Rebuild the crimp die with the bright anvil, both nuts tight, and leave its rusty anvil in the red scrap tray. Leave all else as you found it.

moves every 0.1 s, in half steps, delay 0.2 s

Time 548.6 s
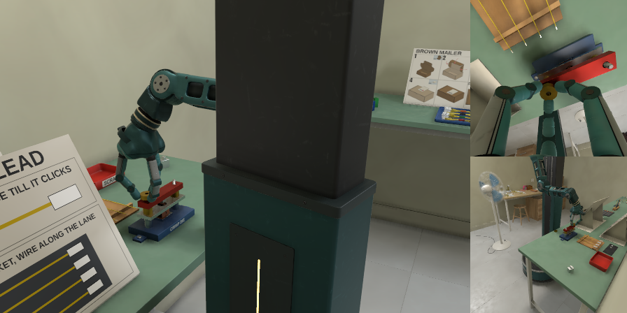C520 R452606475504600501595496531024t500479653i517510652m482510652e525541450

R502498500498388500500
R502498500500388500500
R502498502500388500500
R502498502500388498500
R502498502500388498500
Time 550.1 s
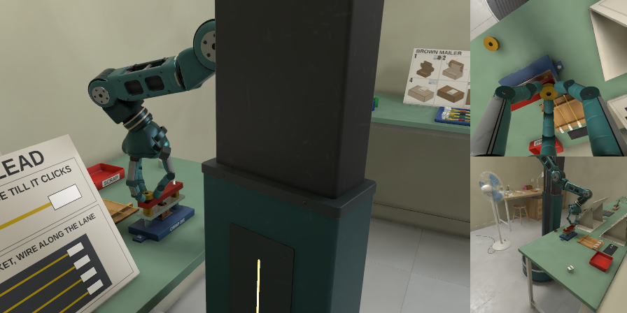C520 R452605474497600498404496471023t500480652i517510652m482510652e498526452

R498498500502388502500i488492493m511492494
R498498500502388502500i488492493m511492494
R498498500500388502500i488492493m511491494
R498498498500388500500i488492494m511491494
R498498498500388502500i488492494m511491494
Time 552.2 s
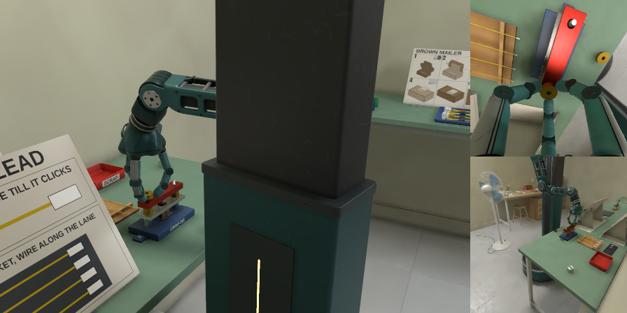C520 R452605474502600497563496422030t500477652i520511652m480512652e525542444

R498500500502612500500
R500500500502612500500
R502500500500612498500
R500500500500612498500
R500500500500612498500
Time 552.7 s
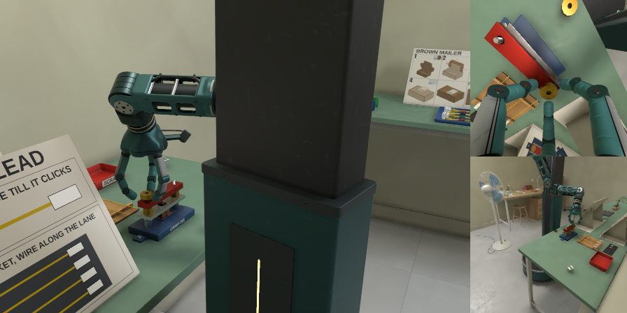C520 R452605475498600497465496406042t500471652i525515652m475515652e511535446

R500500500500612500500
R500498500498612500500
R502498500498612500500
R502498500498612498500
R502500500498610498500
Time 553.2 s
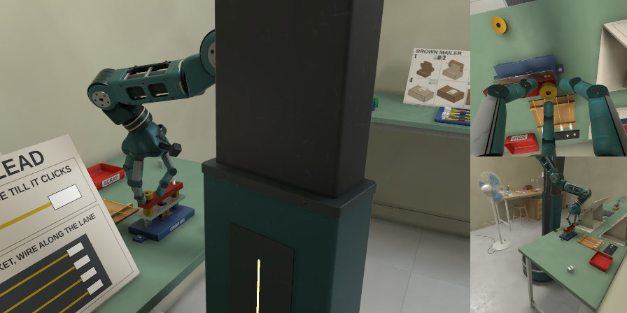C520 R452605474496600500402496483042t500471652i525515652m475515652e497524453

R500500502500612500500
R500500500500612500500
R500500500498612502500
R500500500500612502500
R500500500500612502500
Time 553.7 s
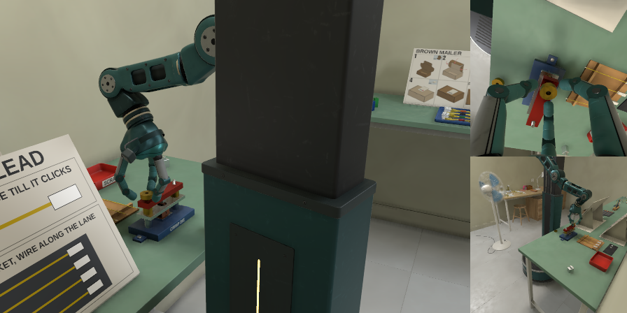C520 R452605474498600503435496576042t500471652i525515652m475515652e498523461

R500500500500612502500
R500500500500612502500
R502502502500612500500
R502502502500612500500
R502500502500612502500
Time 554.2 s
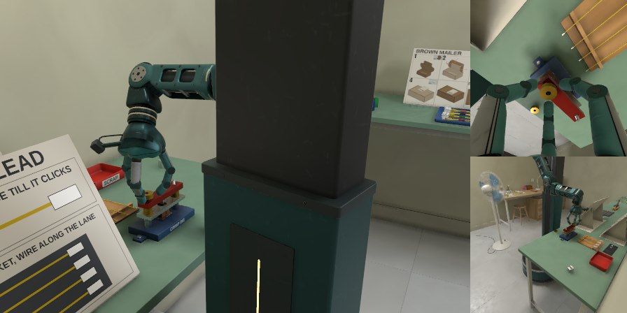C520 R452605475502600504534496594042t500471652i525515652m475515652e514535457

R500500500500612502500
R500500500502610502500
R502500500502608500500
R502500500502606500500
R498500498502586502500
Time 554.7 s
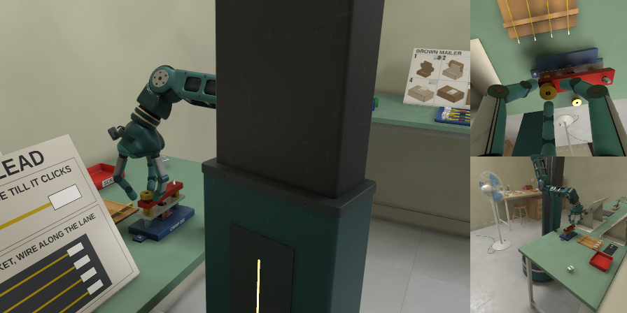C520 R452605475504600500598496519042t500471652i525515652m475515652e526542449

R498500498502548502500
hold
hold
R502502500t500502500i499499500m501500500
R502504500t500507500i494497500m505497500
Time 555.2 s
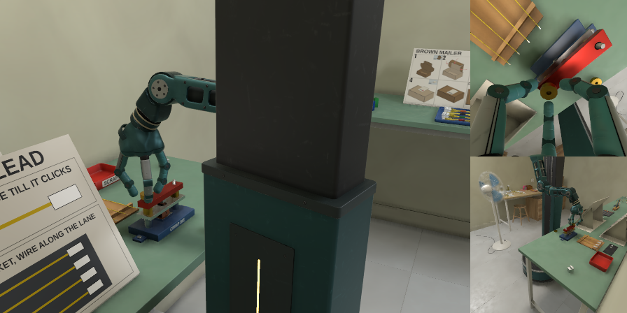C520 R452605475503600499598497479042t500471652i525515652m475515652e528543446

Rt500511500i490494500m509495500
R500502500498496500500t500505500m509495500
R500500500498486500500t500505500i496498500m504498500
R502500500500468500500t500503499i498499499
R502500500500438498500t500507497i493496496m506496496
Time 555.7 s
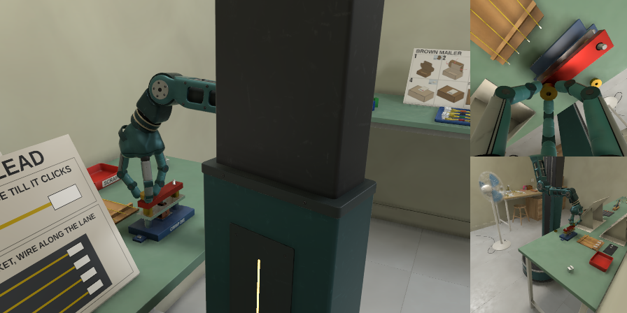C520 R452605474503600499599496483026t500479653i518510653m481511653e528542446

R500502500500410498500t500509496i490494495m509494495
R500500500500394500500t500510495
R500498500498388500500t500511496i490494495m510494496
R500500500498388500500t500512495i489493494m511493495
R500500500500388500500i488493494m511493494
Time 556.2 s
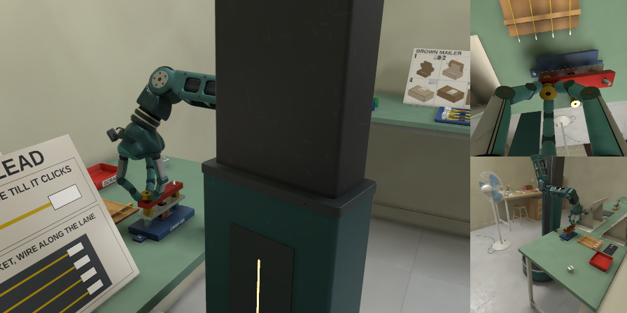C520 R452605475504600502580496560024t500479652i517510652m482510652e522539452

R502498500500388500500m511493494
R502498500500388500500m511493494
R502500500500388498500i488492494
R502498500500388498500
R502498500500388498500
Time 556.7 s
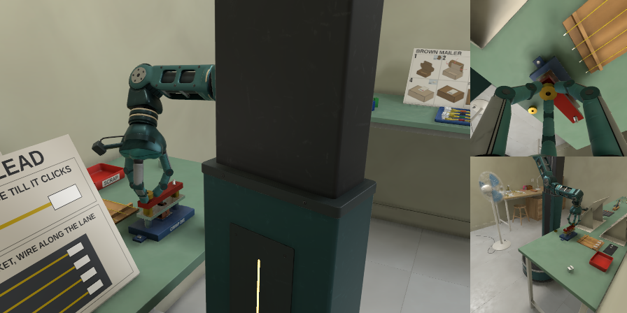C520 R452605475499600505488495599023t500480652i517510652m483510651e507530460

R502498500500388498500
R502498500500388498500
R502498500500388500500i488492494m510493495
R502498500500390500500i488492494m510493495
R502498500500388500500i489492494m510493495
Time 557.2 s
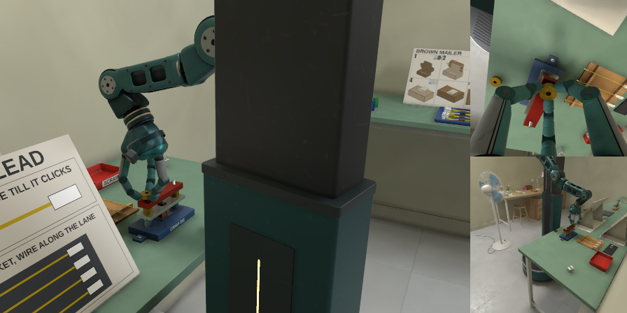C520 R452605475496600502408496539023t500480652i517510652m483510652e495521458

R502498502502388500500i489492494m511492495
R502500502502388500500i489491494m511492494
R502500502502388500500i488491494m511492494
R502498502502388502500i489491494m511492494
R500500502500388502500i489491494m511492494
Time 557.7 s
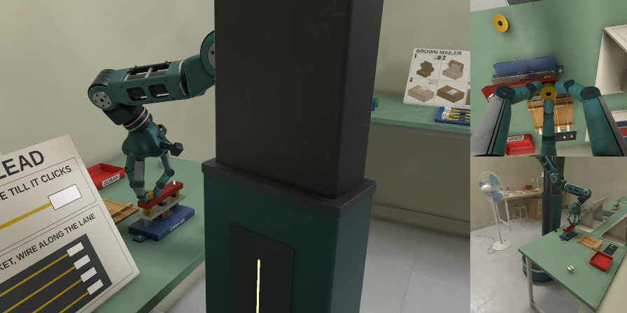C520 R452605474497600497420496441023t500480652i517510652m482510652e501529450

R500500502500388502500i489491494m511492494
R500498502500388502500i489491494m511492494
R500498502500388502500i489491494m511492494
R500500502500388504500i489491494m511492494
R500500500500386504500i489491494m511492494
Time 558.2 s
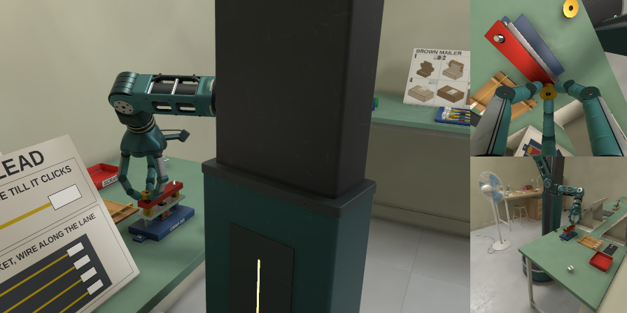C520 R452605474502600495510495401023t500480652i517510652m482510652e517539444

R500498500500390504500i489491494m511492494
R500498500498396504500i490491494m511492494
R498498500498428504500i490491494m510491494
R498498500500468504500i490491494m510491494
Ri490491494m510491494
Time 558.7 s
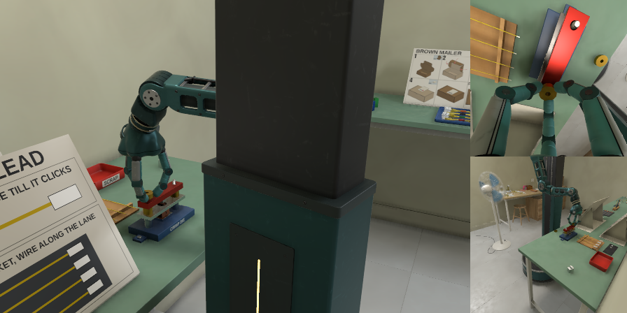C520 R452605475504600498585495448023t500480653i516510652m482510652e527542445

Ri490491494m510491494
Rt500509496i493493496m507493496
Rt500504498i497497498m503497498
Rt500499500i499500500m500500501
R498498500498510500500t500499500i501500500m499500500
R498498500500524500500t500498500i501501500m499501500
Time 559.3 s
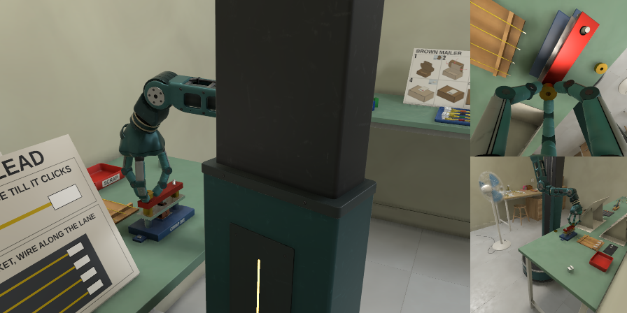C520 R452605475503600498587497450025t500479653i517510652m482511652e528543445

R500500500500554500500t500498500i502501500m498501500
R500500500500584500500t500496500i503502500m497502500
R500500500500602498500t500494500i506504500m494503500
R500500500500610500500
R500500500500612500500m497502500
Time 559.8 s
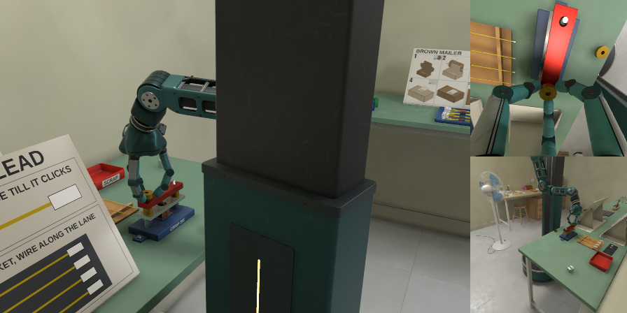C520 R452605475502600496554496416032t500475653i520512652m479512652e523541444

R500500500500612500500i502501500
R498498500500612498500
R500498500500614498500
R500500498500612498500
R500500500500612498500
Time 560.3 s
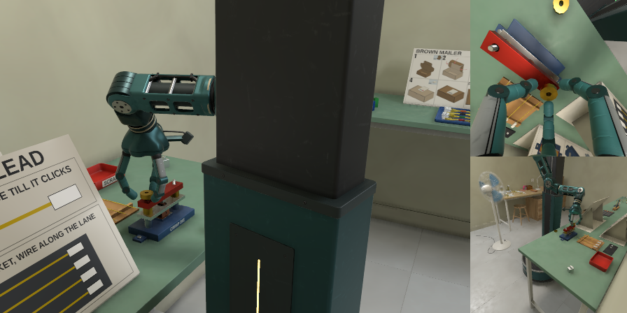C520 R452605475497600497455496411041t500471653i525514652m475515652e507533447

R500498500500612500500
R500498500498612500500
R500500500498612500500
R500500502498612500500
R502500502498612500500
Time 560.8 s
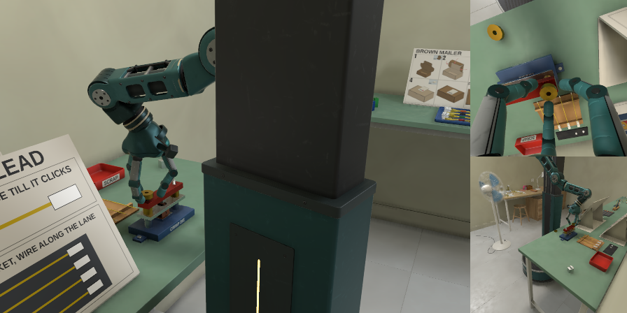C520 R452605474496600500400496495041t500471653i525514652m475515652e495523455

R500498500500612500500
R500498500500612500500
R500500500498612500500
R500502500498612502500
R500502500500612502500
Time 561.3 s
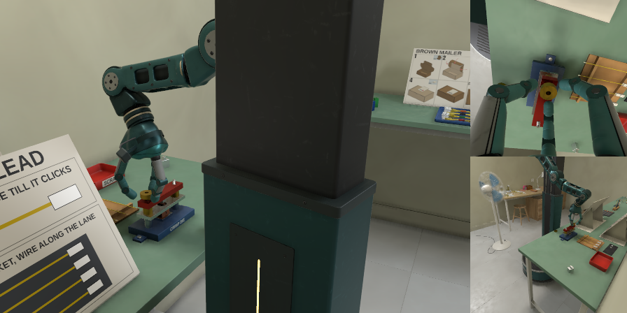C520 R452605475499600504445496584041t500471653i525514652m475515652e501526461

R502500500500612500500
R502500502500612500500
R500500500502612502500
R500500500502612502500
R502500500500612502500
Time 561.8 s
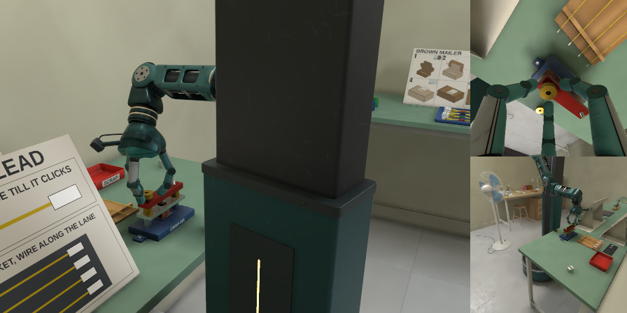C520 R452605475503600503545496589041t500471653i525514652m475515652e517537456

R502502500500610500500
R500502500502608500500
R500500500502606500500
R498500500502584502500
R498500500502542502500
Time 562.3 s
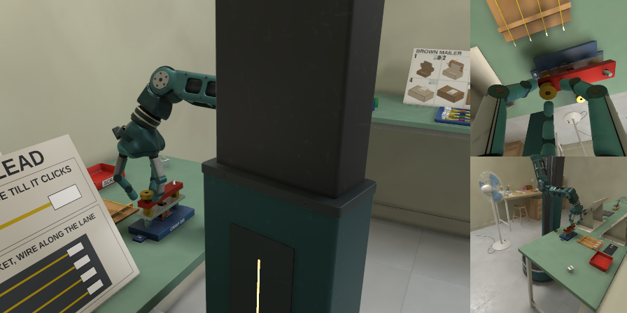C520 R452605475505600499600495508041t500471653i525514652m475515652e527542447

hold
hold
Rt500503500i498499500m502499500
R502502498502500500500t500509500i493496500m507496500
Rt500507500i495497500m505497500
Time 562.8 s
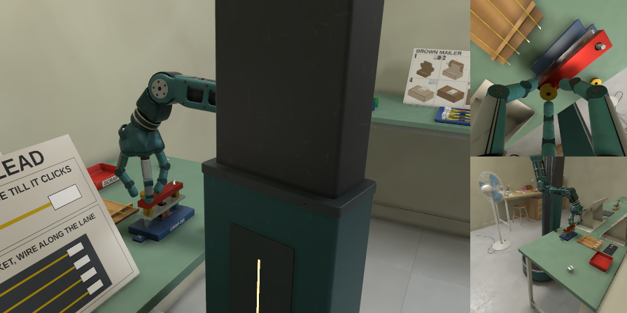C520 R452605475503600499598496480041t500471653i525514652m475514652e528542446

Rt500505498i494497498m506497498
R500500500500488500500t500508497i490494496m510494496
R500500500500468500500t500511495i487492494m513492494
R502500500500436498500t500507497i492496497m507496497
R502500500500408498500
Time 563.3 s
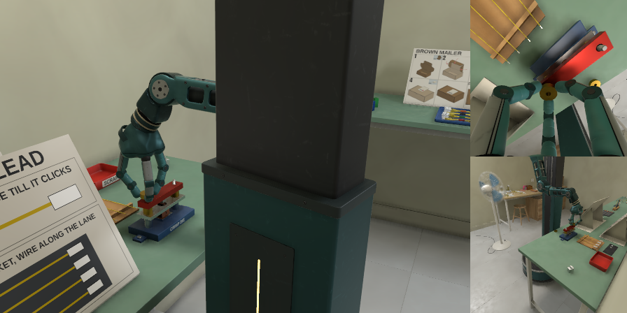C520 R452605475504600500599497490024t500479652i517510651m483510651e528543446

R502500498498394500500t500507497m507496497
R502498500498390500500t500508497i492495496m508495496
R502498500498388500500t500509496i490494495m510494495
R502500500498388500500t500510496
R502500500500388500500
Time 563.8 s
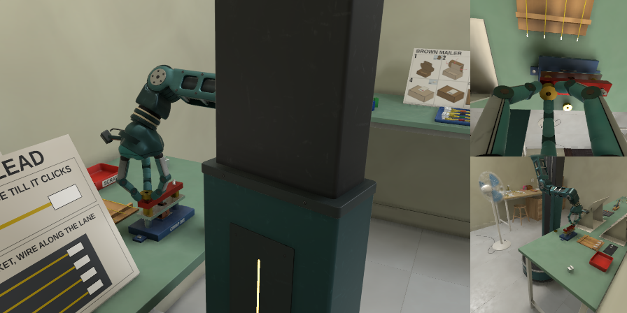C520 R452605474502600503566496575024t500479652i518510651m483510651e520538454

R502498500500388498500i490494495m510494495
R502498500500388498500
R502498500500388498500
R502498500500388498500
R502498500500388500500
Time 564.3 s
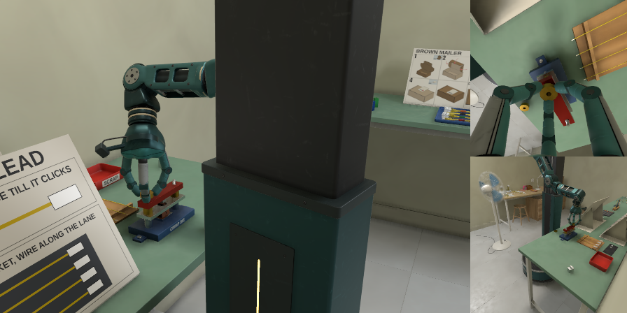C520 R452605474498600504468495595024t500479652i517510651m483510651e504528460

R502498500500388500500
R502498500500388498500
R500498500500388498500
R500498500500388500500
R500498500500388500500
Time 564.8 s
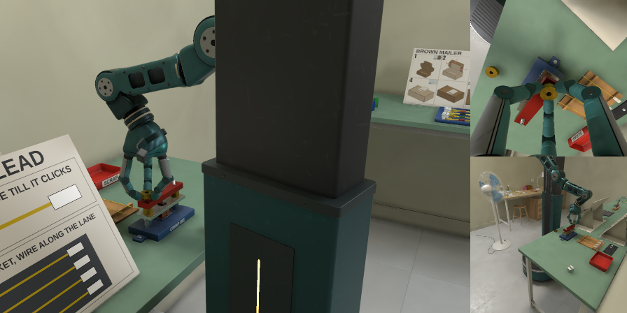C520 R452605474496600500402496520024t500480652i517510651m483510651e495522457

R500498500502388500500
R500498500502388500500
R500498500502388502500
R500500500500388502500
R500498500500388500500
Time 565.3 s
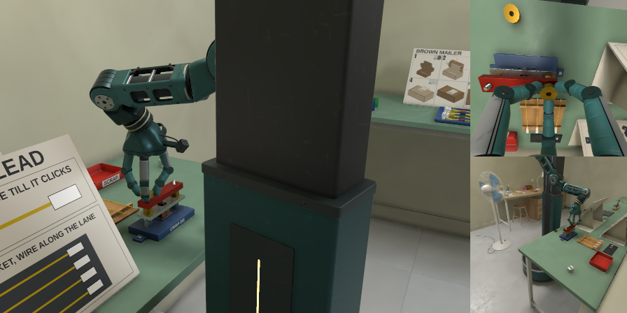C520 R452605475498600497433496426024t500480652i517510651m483510651e504531448

R500498498500388500500
R500500498500388502500
R500500498500388502500
R502498498500388502500
R502498498500392502500
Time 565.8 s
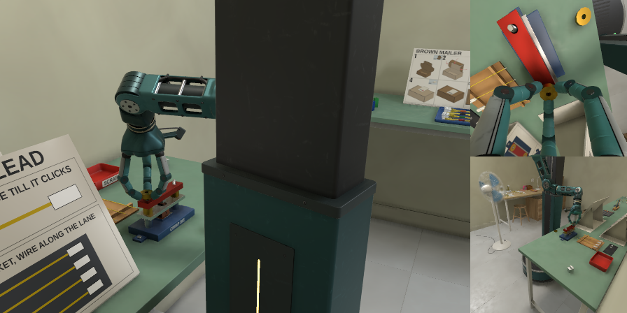C520 R452605475502600496531496405024t500479652i517510651m483510651e520540444

R500500498498398502500
R500498500498428502500
R500498500500470502500
Rt500508497i492494496m509494496
Rt500505498i494496497m507495497
